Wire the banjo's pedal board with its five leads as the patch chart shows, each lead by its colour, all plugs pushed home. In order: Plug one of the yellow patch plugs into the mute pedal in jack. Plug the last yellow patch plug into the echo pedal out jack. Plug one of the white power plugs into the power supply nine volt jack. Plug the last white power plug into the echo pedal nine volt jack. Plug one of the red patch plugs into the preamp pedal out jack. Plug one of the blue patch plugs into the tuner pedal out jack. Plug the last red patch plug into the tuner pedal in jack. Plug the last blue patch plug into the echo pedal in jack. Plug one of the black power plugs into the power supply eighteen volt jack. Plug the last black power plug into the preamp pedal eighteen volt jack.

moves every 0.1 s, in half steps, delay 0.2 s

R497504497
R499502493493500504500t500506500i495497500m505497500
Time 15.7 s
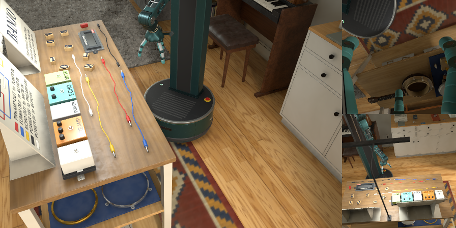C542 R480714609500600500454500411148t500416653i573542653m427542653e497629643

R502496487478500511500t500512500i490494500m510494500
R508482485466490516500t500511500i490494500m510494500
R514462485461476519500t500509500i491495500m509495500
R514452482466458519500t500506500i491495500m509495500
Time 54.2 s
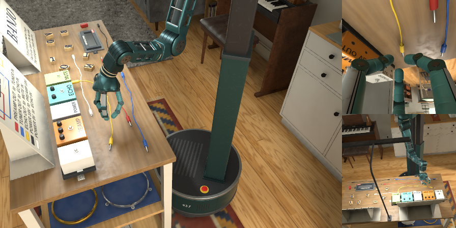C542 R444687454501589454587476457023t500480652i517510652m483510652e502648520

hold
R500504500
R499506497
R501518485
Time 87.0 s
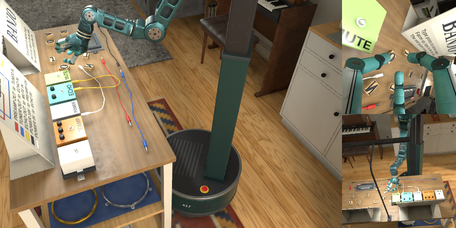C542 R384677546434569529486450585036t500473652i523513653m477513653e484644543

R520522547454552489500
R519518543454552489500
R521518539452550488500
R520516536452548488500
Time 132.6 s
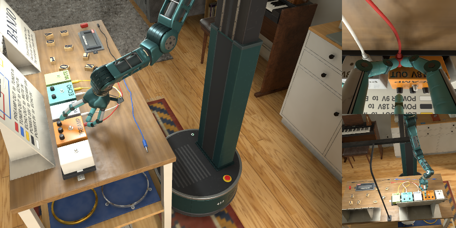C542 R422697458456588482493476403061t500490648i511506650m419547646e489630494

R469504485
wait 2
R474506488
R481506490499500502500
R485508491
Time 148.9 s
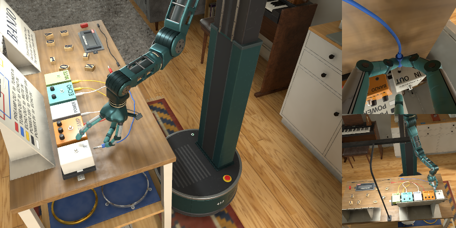C542 R442698432468583455488450414061t500491649i511506650m418548647e496632492

R483504492
R488506493
hold
hold
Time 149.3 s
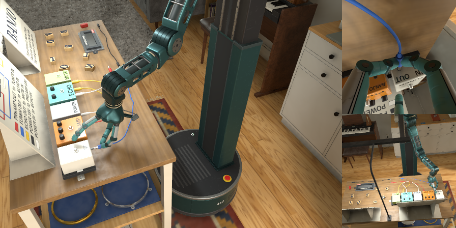C542 R440697431468583455488450414061t500491649i511506650m418548647e494631491

hold
R490506494
R483504490
R479504489
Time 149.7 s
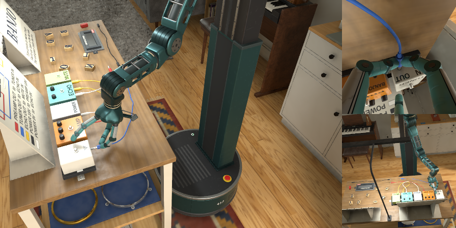C542 R439698431468583455488450414061t500491649i511506650m418548647e494631490

R476504488499502502500
R474506486
R476506486
R474504486
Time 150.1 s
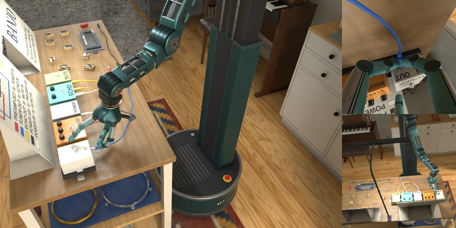C542 R437698430467583455488450414061t500491649i511506650m418548647e492629488

R471506485
hold
hold
R471506485497502505500
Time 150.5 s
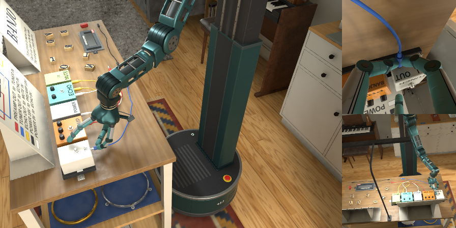C542 R436698430468584456488450414061t500491648i511507650m418548647e490627487

R469506483
R464506482
R469508483
R474506486
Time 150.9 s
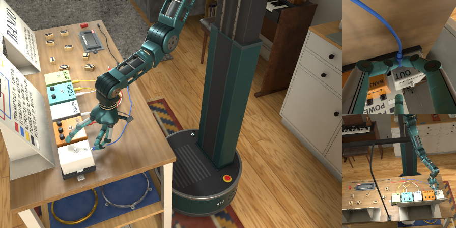C542 R434698429467583455488449415061t500491649i511507650m418548647e489626486

R474506486497502505500
R471506485
R469506483
hold
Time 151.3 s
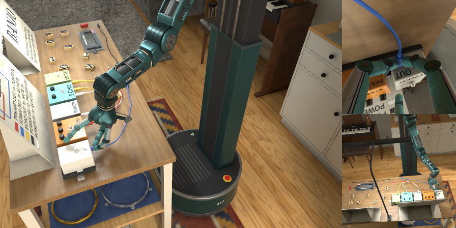C542 R434698429467583455488449415061t500491648i511507650m418548647e489626486

R469506483
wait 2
R474508486
R480508487499500502500
R485508489
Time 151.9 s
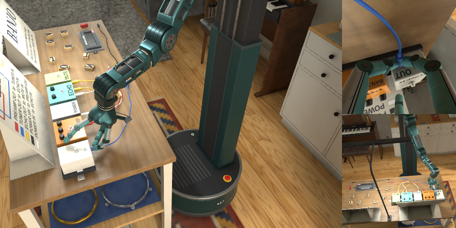C542 R434698429467583455488449415061t500491648i511507650m418548647e489625486

R490508492500500500500
R490508492
R490508492
hold
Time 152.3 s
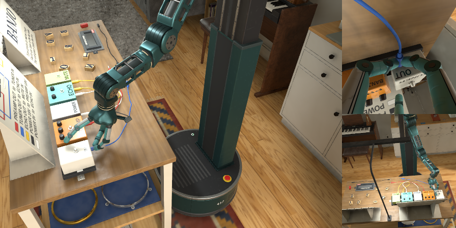C542 R434697429467583455488449414061t500491649i511506650m418548647e489626487

hold
Rt500492499i496498495m486508489
Rt500487498i509505499
Rt500489496
Rt500487499i509505499
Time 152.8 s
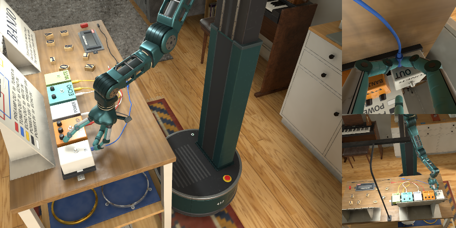C542 R434697428467583455489449415072t500485647i511507648m408553640e489626486

Rt500497503i507504501m497502497
Rt500501506i502501503m497502498
Rt500504505i499500504m497502498
Rt500502503
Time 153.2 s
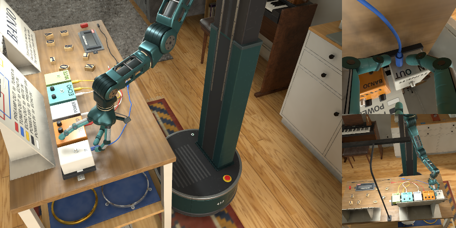C542 R433698428467583455489449415091t500477649i522512650m403556635e489626486

hold
Rt500500501m500500499
hold
hold
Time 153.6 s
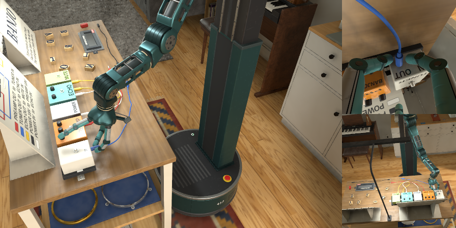C542 R433698428467583455489449415089t500479652i519511652m401557634e489626486

R501482504t500502500i498499500m525486517
R506458517m532482517
R508444546500502500500m532482514
R508442572498506501500m520488505
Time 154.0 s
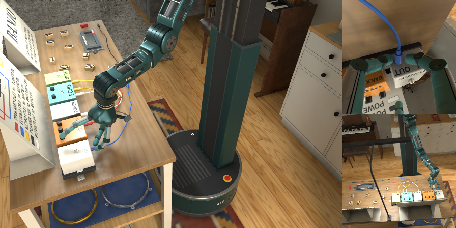C542 R434693430467583455489449415073t500480652i518511652m419546647e491629489

R504454596492522502500m514492501
R501472607486540504500m512493500
R498488606480554503500m511493500
R500496595476562502500m512493500
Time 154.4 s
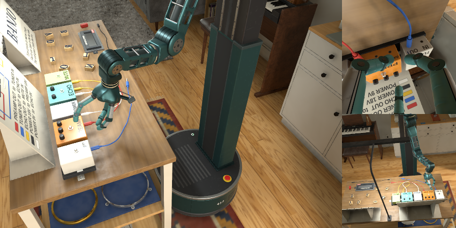C542 R436683448459580456477445420054t500481652i518510652m443533652e499638503

R499502585473564501500m512493500
R498504579475564498500m511494500
R497504575476564496500m511494500
R498502571476564494500m510494500
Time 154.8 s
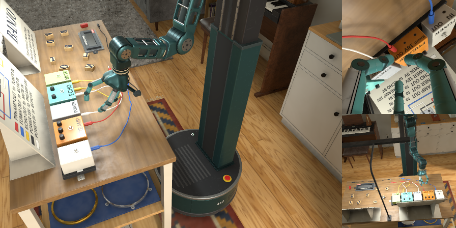C542 R435681467441573465448432448043t500481652i518510652m457525652e509643515

R499504568475564490500m510494500
R499504566477564490500m510494500
R496504565478564487500m510494500
R496502563478564487500m510494500
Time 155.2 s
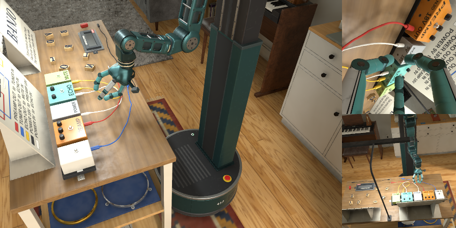C542 R435681482433572482429431489034t500480652i517510652m469518652e514644521

R496504565478564487500m510494500
R496504565478564487500t500502499i498499499m501499499
R494502566478564485500t500508496i489494495m507496496
R494502566480564485500t500499500i500500501m503498500
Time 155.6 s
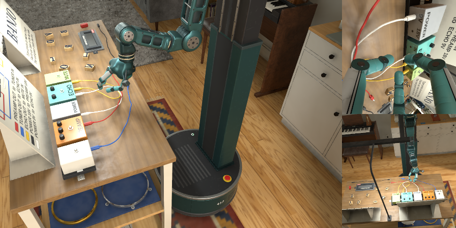C542 R435681496436577501428439534025t500481652i517510652m479512652e516645524

R492504566481564484500m501499502
R493504568481564484500m500500502
R492502572481566484500t500501500i499500499m501500500
R492502574484566486500t500500501i501500500m502499500
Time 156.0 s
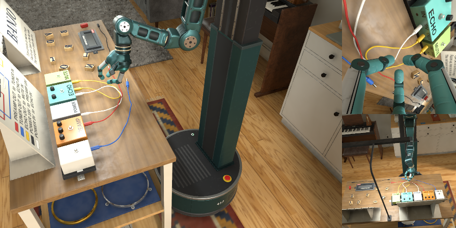C542 R435681510449585515446455571024t500480652i516509653m481511652e514644525

R492504572485566489500
R494508572486566495500
R495510567488568503500
R496514563492568508500
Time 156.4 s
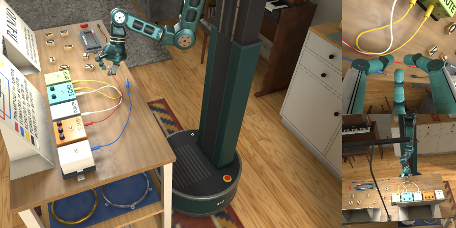C542 R434681526466591525482468593023t500480653i517510652m483510652e511644527

R495516561495568512500
R495520559497566513500
R494520555500562515500
R492522550500556515500
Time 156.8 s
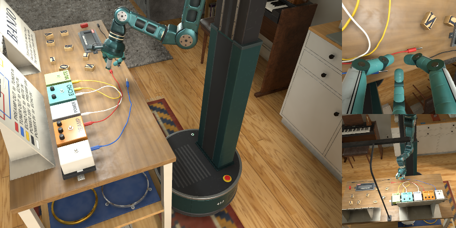C542 R434684539474590535530473591023t500480653i517510653m483510652e515645528

R495528543501542510500
R496530534502526506500
R497522519
hold
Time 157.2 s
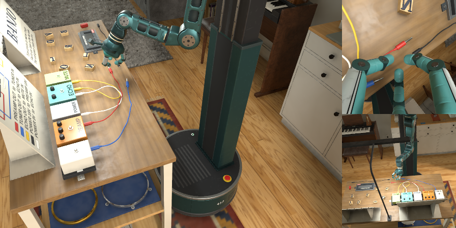C542 R433688549480589542559476577023t500480653i517510653m483510652e517645528

R498504499500500500500
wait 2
R488518511
R481534523
R476548529
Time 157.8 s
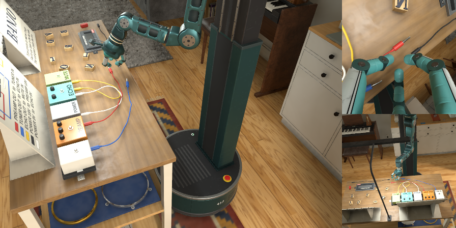C542 R433689550480588542560477576023t500480653i517510653m483510652e517645528

R478554528
R481556521
R486554516501500502500
R492546508
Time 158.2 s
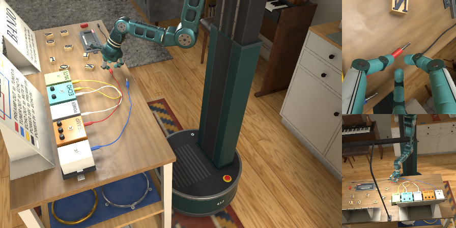C542 R429699556481588542560476576023t500480653i517510653m483510652e512644530

R495534503
R498522501t500499500
Rt500497501
Rt500496501
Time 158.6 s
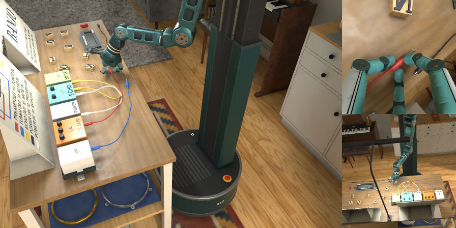C542 R427705557479588543560477576020t500483651i517510653m484509651e511644530

Rt500495502m498501502
Rt500499502i497499500m500500502
Rt500501502i496497500m502499502
Rt500502501i495497500m502499501
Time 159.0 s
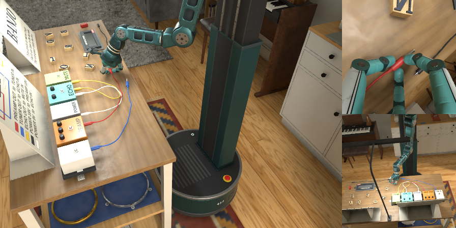C542 R427705557479588543560478576019t500483651i517510653m485509651e511644530

Rt500501501i499500500m499501501
Rt500504498i491495495m507496496
Rt500505498i490494494m508495496
Rt500506497i488493494m510494495
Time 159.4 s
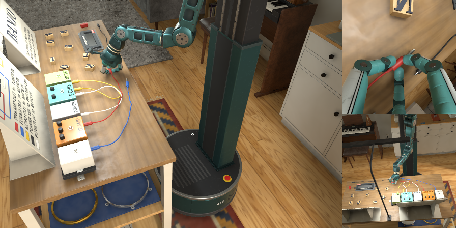C542 R427705557479588543560478576015t500485652i515508653m486508652e511644530

Rt500507497m511494495
Ri489494495m512493494
Rt500508496i488493494
R502514499t500509496i487493494m513492493
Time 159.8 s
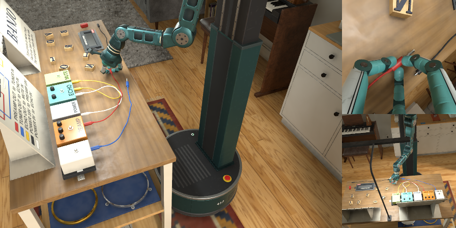C542 R427705557479588543560477576012t500486651i513507651m487507651e511644530

R502510499t500510496i486492493m514492492
Rt500511495i485491492m515491491
Ri484491491m516490490
Rt500512494i483491491m517490490
Rt500513493i482490490m518489489
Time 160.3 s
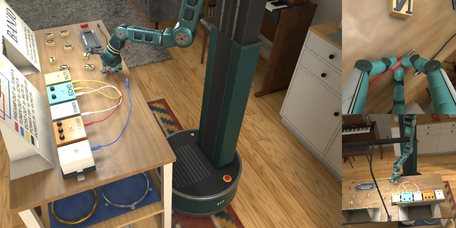C542 R427705558479588543560477576011t500487651i512507651m488507651e511644530

Rt500514492i481490488m518489488
Rt500515492i481489488m519488488
Ri480489487m520488487
Rt500516491i479488486m521487486
Rt500517491i478488486m522487485
Rt500518490i477487484m522486484
Ri476487483m523486483
Rt500519489i475486483m524485482
Rt500519488i475486482m525485481
Rt500520488i474485481m526484481
Rt500521487i473485480m527484479
Ri472484479m528483478
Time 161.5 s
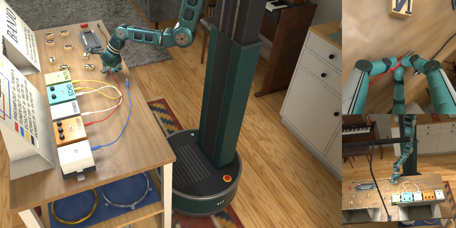C542 R427705558479588543560477576009t500488650i511507651m488507651e511644530

Rt500521487i472484478m528483477
Rt500521487i471484477m529482476
Ri471484476m529482475
Rt500522486i470483475m530482474
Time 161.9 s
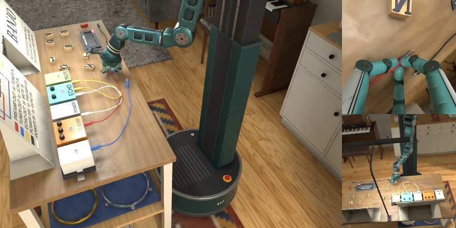C542 R427705558479588543560477576007t500489650i510506651m489506650e511644530

Ri469483474m531481473
Rt500523485i469482473m532481472
Rt500523484i468482472m532480471
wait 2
Rt499523485i467482470m533480469
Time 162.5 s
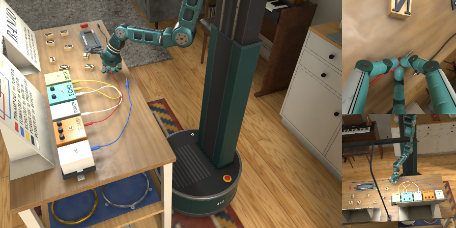C542 R427705558479588543560477576006t500490649i510506651m489506650e511644530

Rt499523484i466482469m534479468
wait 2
Ri499500496
Ri511506501
Ri521512507
Rt500523485i521512507
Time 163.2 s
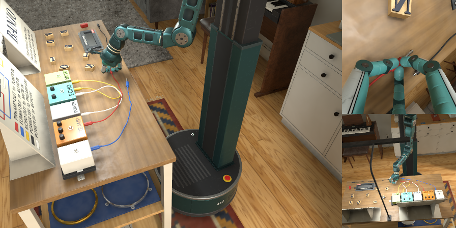C542 R427705558479588543560477576007t500491649i512507650m489506650e511644530

Ri521512505
Ri522513502
Ri522513500
Ri522513498
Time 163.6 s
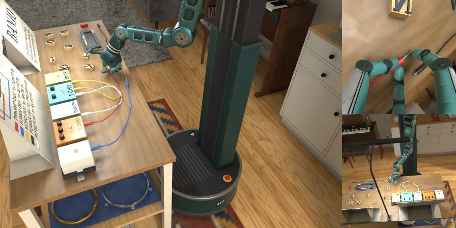C542 R427705558479588543560477576027t500491649i538522658m489506650e511644530

Ri522513496
Ri522513494
Ri522513492
hold
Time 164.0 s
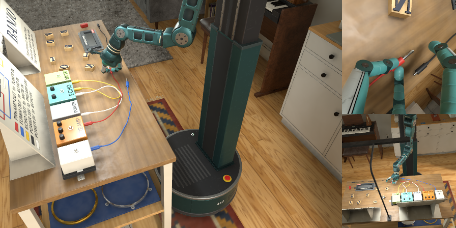C542 R427705558479588543560477576048t500491649i566538655m489506650e511644530

R502508491
R509488471499500498500
R517464444500496500500
R519440421502476501500
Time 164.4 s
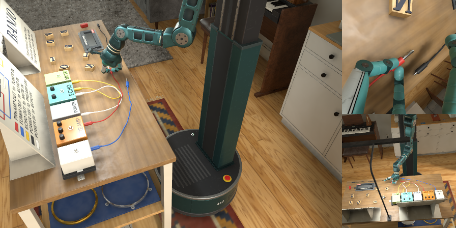C542 R428704556480588543560477576060t500491649i580546649m489506651e512644530

R523432403502456499500
R524434393500444500500
R522440387499440498500
R521448381499438498500
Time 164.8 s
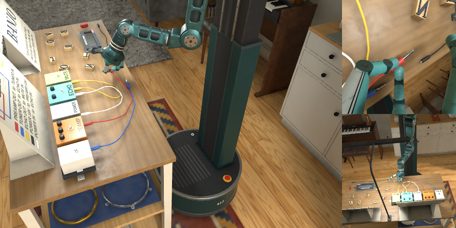C542 R433690537468587537539476589060t500491649i580546649m489506651e520645527

R520456377499438498500
R521464375499442498500
R521470373499444498500
R521478373499446498500
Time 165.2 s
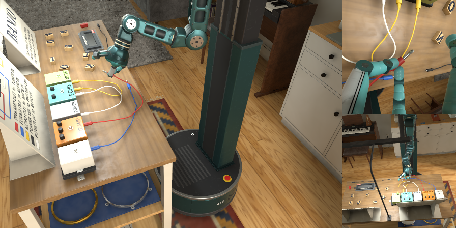C542 R437680512456587521499476597060t500491649i580546649m489506651e522645527

R520484371499448498500
R520490369499452498500
R519494367499454496500
R519500367497456497500
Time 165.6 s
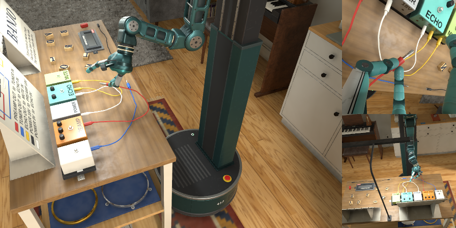C542 R442676486452587505465475590060t500491649i580546649m489506651e517645524

R521506366498456499500
R519514367499460498500
R517522367499464498500
R516532370498468499500
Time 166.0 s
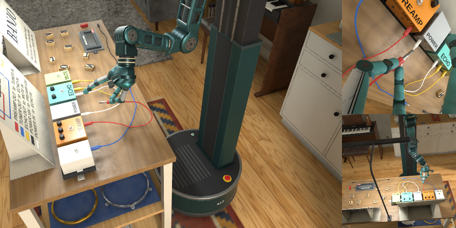C542 R447676459453588491439475576060t500491649i580546649m489506651e509643515

R515542374498472499500
R512556385498482501500
R507566401
R501570432
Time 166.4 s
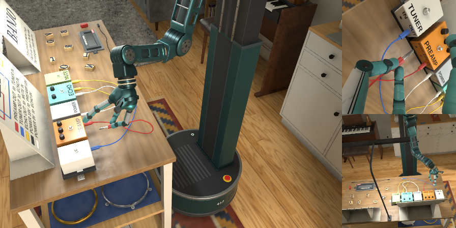C542 R451684433456588483426476563060t500491649i580546649m489506651e503639503

R496562460
R494542483
R494518493
R495506497
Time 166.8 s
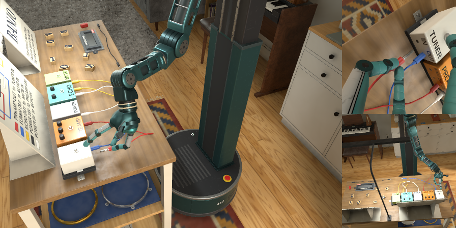C542 R451695424456588482426476563060t500491649i580546649m489506651e501636496

hold
R495506497
R487512491499500498500
R480516485
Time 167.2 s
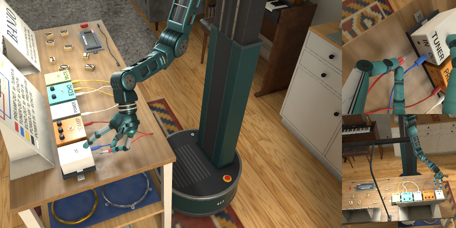C542 R451695424456588482426476563060t500491649i580546649m489506651e500636496

R475516484
R474512486
R479510489
R481506490
